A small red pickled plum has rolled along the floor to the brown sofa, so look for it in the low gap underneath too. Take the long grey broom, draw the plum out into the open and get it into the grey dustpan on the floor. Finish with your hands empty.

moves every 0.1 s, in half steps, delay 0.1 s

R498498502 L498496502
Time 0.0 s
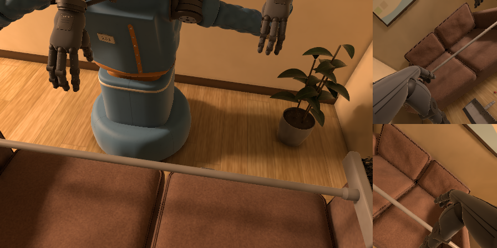C547 R443609394500600500486500401096t517487622i529606624m506607625r482607621e375594428 L566608444499600500514500599096t517513622i529394623m506393625r482393621e588626501

Lt507496501i500497499m500499500
Lt537474501i501488494m500491498r500496499
Lt558444488i503473483m500475493r499487495
Lt550419468i504469476m500467487r497473485
Lt511412454i503476481m500470484r497470480
Lt483436463m500479484
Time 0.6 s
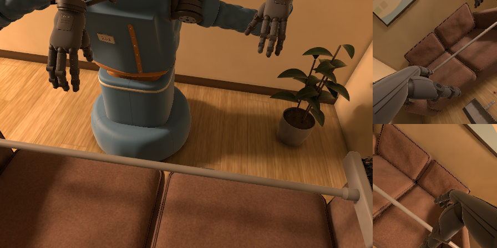C547 R442610394500600500486500401096t517487622i529606624m506607625r482607621e375594428 L566608444499600501514500599064t582446603i532367608m506363615r480373612e588626501

Lt481469482m500491491
Lt489491496i500501500m500498497r500498498
Lt498499500i498518510m500512508r500504504
Lt501502502i496541512m500535515r502523513
Lt504504503i495550502m500551509r504546512
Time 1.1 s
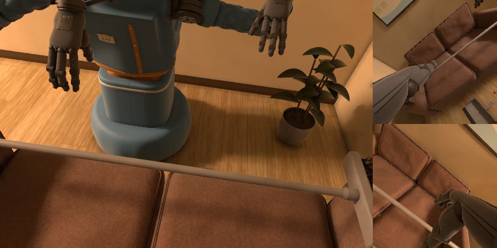C547 R442610394500600500486500401096t517487622i529606624m506607625r482607621e375594428 L566608444499600501514500599019t563400576i532372608m506358610r479361603e588626501

Lt502503503i497538494m500548498r505550503
Lt503503502m500528495r503536494
Lm500511497
Lm500505498r500506497
Lt500501500r500503498
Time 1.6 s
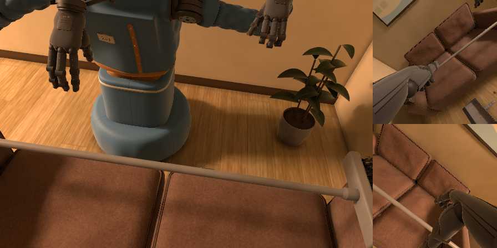C547 R442610394500600500486500401096t517487622i529606624m506607625r482607621e375594428 L566608444499600501514500599000t567404579i527418605m506413613r484419608e588626501

R496504508502500498500e490500502 L496500496r500502498
R490518518506502494500e478502503 L490504488500502502500
R481534530510504492500e462504505 L485508478500504504500e500492506
R475546537514506490500e452506509 L481510472502504506500
R471556543518506486500e440504514 L477514463502504506500
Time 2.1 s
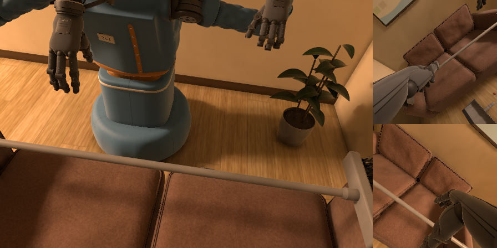C547 R440616399504600506484506401096t517487622i529606623m506607625r482607621e368594429 L564610440497600501515499599000t567405579i527418605m506415611r484421605e588625501

R467566549520508485500e429502520 L471516453500504508500
R463574553520508485500e427510524 L467520447502504510500
R461576553522508483500e427532526 L465524441502504510500
R461578551522508483500 L466526439502506510500
R461580549520508483500 L464526437502506510500
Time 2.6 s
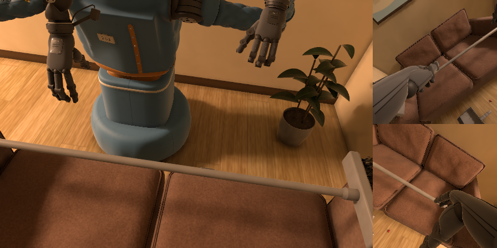C547 R431635412520595524480528406096t517487622i529606623m506607625r482607621e349601436 L556616426489599504520498598000t567405579i527418605m506415611r484421605e589621497

R461580549518508484500 L466526435502504508500
R459580549518510484500 L466526435502504508500
R459582547518508484500 L466526435504504510500
R459584543516508482500 L468526435504504508500
R459584541514508484500 L468526435504504508500
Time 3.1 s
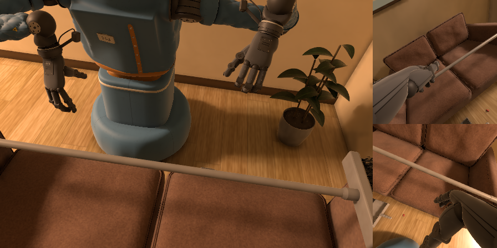C547 R421658425536585537478547414096t517487622i529606623m506607625r482607621e332619449 L546625408481598509524496597000t567405579i527418605m506415611r484421605e591614487

R459584541514508484500 L468526435502502508500
R459584539514508484500 L468528435504502506500
R457586537512510484500 L468528435504502506500
R457586535510510486500 L470528435504500506500
R455588533508508486500 L472530435506500506500
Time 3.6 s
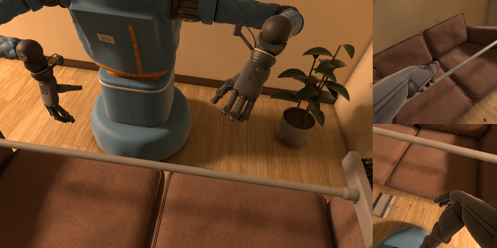C547 R411681436552573544480561423096t517487622i529606623m506607625r482607621e319631470 L538633390475596514527493596000t567405579i527418605m506415611r484421605e589605472

R455588529506508486500 L472530433506500504500
R455588529506510488500 L472530433506500502500
R457588527506510488500e493508532 L472532433508498502500e468476423
R455590523504508488500e491508540 L474534433508496502500e462484421
R454588517500510488500e497516540 L476536433510496500500
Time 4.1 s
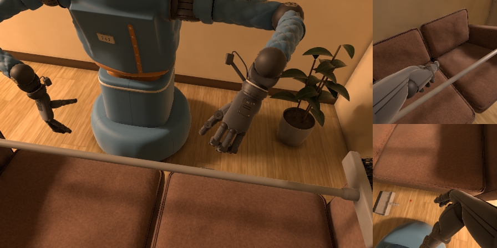C547 R401703443562564545481568429096t517487622i529606623m506607625r482607621e313634484 L531641373472594521527487595000t567405579i527418605m506415611r484421605e584598457

R454588519498510490500e501518530 L478534437510496498500
R456592515498510490500 L482542438512494494500
R456590511498510492500 L484544440512492492500
R456588509496510492500 L485546452514490490500
R458586505494508492500 L491550466514488488500
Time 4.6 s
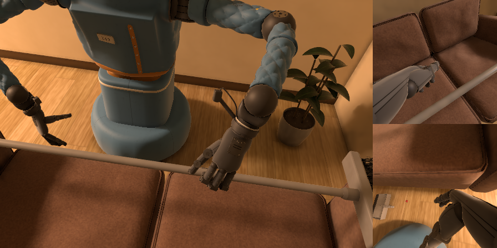C547 R387731447573557538482569430096t517487622i529606623m506607625r482607621e314640492 L525654354473591532521473594000t567405579i527418605m506415611r484421605e568596434

R460576501494508494500 L494548486512490488500
R466564499494508496500 L498542506510492490500
R474550499494506498500 L498532520506494492500
R482538502494504500500 L497522524
R490522500 L498512518
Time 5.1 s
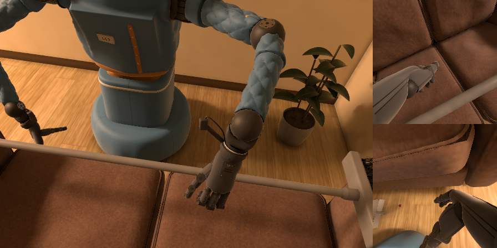C547 R379749447578554530482567428096t517487622i529606623m506607625r482607621e319649494 L524666354479589539511462592000t567405579i527418605m506415611r484421605e564597430

R494506500
hold
hold
hold
hold
L500496502
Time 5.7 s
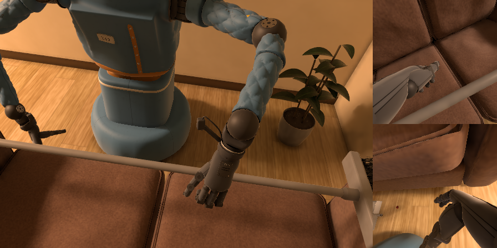C547 R377751446578555529481566428096t517487622i529606623m506607625r482607621e319650495 L524668355479590539511463592000t567405579i527418605m506415611r484421605e564597430

R502494502 L502494504
hold
hold
hold
L488496504494500500500
L474494505488500502500
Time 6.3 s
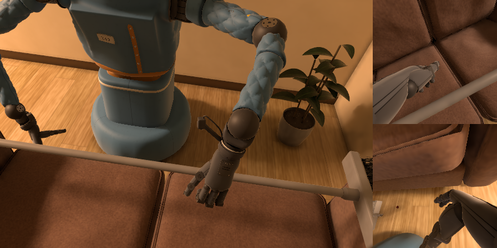C547 R378751447578555530481566428096t517487622i529606623m506607625r482607621e319650495 L524667355479590539511463592000t567405579i527418605m506415611r484421605e565597430

L464494507482500502500
L458498509478500503500
L452506519476500503500
L453520529480500503500
L463532535486500504500
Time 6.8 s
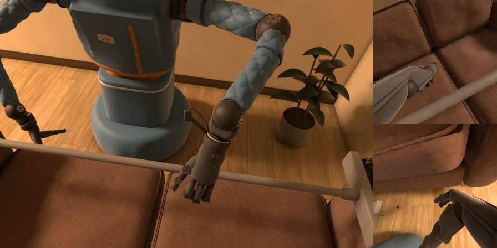C547 R378751446578555529481566428096t517487622i529606623m506607625r482607621e319650495 L513669358477595522512481597000t567405579i527418605m506415611r484421605e569595434

L477540539492500502500e508518506
L487538538e506520504
L491532530
L496524520
L498514514
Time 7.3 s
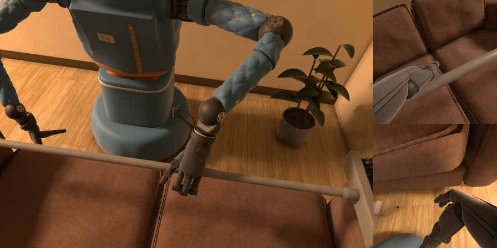C547 R378751446578555529481566428096t517487622i529606623m506607625r482607621e319650495 L508679366476596517512486598000t567405579i527418605m506415611r484421605e571599436

L500504508
hold
Le494494494
L500500504
hold
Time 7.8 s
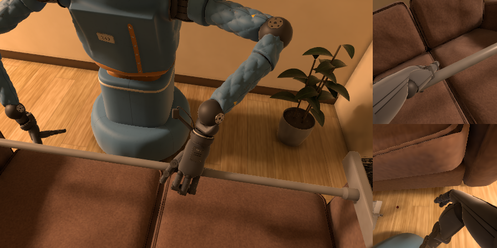C547 R378751447578555530481566428096t517487622i529606623m506607625r482607621e319650495 L507680367476596517512486598000t567405579i527418605m506415611r484421605e570598436

Li499504503m500505503r500505503
hold
Li499507500m500505503r501509497
Li499509497m500510497r501509497
Li499509497m500510497r501509496
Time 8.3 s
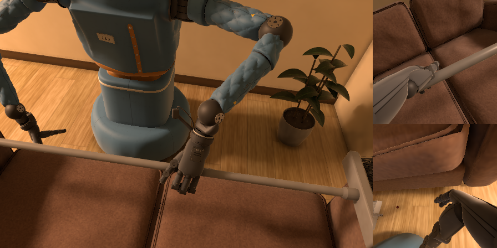C547 R378751446578555530481566428096t517487622i529606623m506607625r482607621e319650495 L507680367476596517512486598000t567405579i527423607m506420614r485427607e570598436

Li499508497m500509496r501508496
Li499508496m500509496r501508496
Li499508496m500509495r501508495
Li499507495m500508495r501507495
Li499507495m500508495r500507495
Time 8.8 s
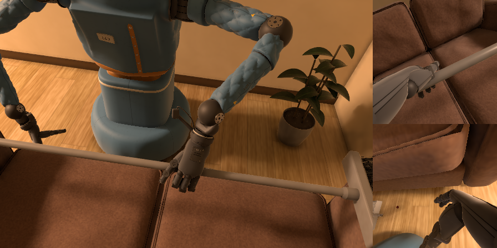C547 R378751446578555529481566428096t517487622i529606623m506607625r482607621e319650495 L507680367476596517512486598000t567405579i526438601m506437607r486442599e570598436

Li500507495m500507494r500506494
Li500506495m500507494r500506494
Li500506494m500507494r500506494
Li500505494m500506494r500505494
Li500505494m500506493r500505494
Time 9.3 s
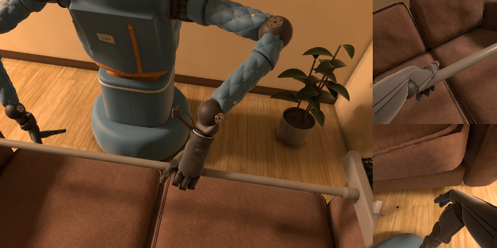C547 R378751446578555529481566428096t517487622i529606623m506607625r482607621e319650495 L507680367476596517512486598000t567405579i525448592m506448598r487452590e570598436

Li500504494m500505493r500504494
Li500504494m500505493r500504493
Li500504494m500504493r500503493
Li500503494m500504493r500503493
Li500503494m500503493r500503493
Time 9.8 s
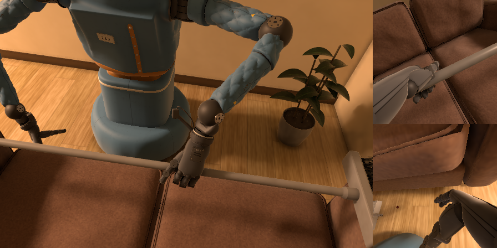C547 R378751446578555530481566428096t517487622i529606623m506607625r482607621e319650495 L507680367476596517512486598000t567405579i525454584m506456586r487458579e570598436

Li500503494m500503493r500502493
Li500503494m500502493r500502493
Li500503494m500502493r500501494
L500494502i500503493m500502493r500501494
L502482502
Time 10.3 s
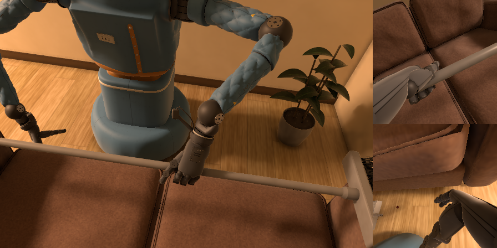C547 R378751446578555529481566428096t517487622i529606623m506607625r482607621e319650495 L507680367476596517512486598000t567405579i524456582m506460577r487461569e570598436

L502466502m500501493r500500494
L504448502i500503493m500501493r500500494
L504438502m500501493r500500494
L506428502m500501493r500500494
L506424502i500501495m500500493r500500494
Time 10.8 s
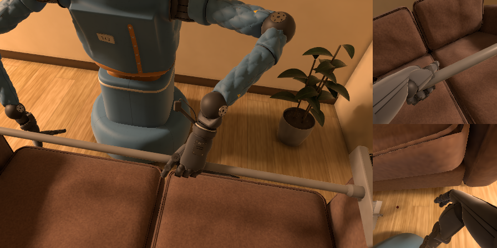C547 R378751446578555529481566428096t517487622i529606623m506607625r482607621e319650495 L508670367474595517512486598000t567405579i524459579m506463570r487463564e573594440

L506428502t501501501m500500493r500500494
L504436502
L504446502
L504456500m500497500r500498498
L502474500m500496501r500498497e494496494
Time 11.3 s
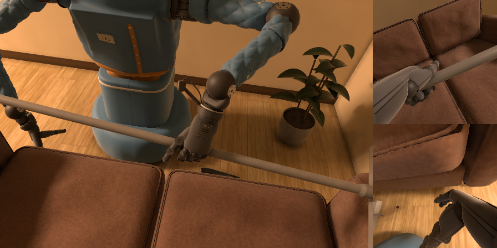C547 R378751446578555529481566428096t517487622i529606623m506607625r482607621e319650495 L509654368473595517512485598000t567405578i524460578m506465567r487463561e575590444

Lm500495502
Lr500499496
Lt500501501r500499494
L502488502496500490500m500498497
L512472502494500490500
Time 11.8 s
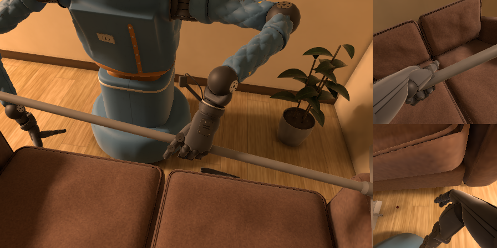C547 R378751446578555530481566428096t517487622i529606623m506607625r482607621e319650495 L510653368473595518512485598000t567404578i524460579m506463570r487463561e575591444

L524452503488498490500
L546442503482496492500
L568442506476494495500
L588446508470490499500
L598452510468488501500
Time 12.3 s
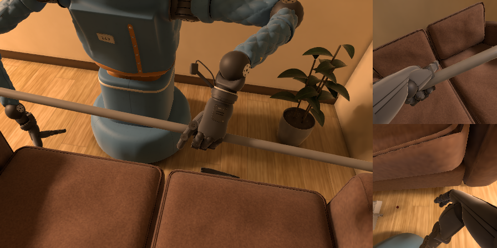C547 R378751446578555530481566428096t517487622i529606623m506607625r482607621e319650495 L519643368474596506509497600000t566404578i524460579m506463569r487463560e581593453

L604460515468486503500
L604464517468484507500
L602470519470484511500
L600476518472484513500
L596482518476484515500e500552564
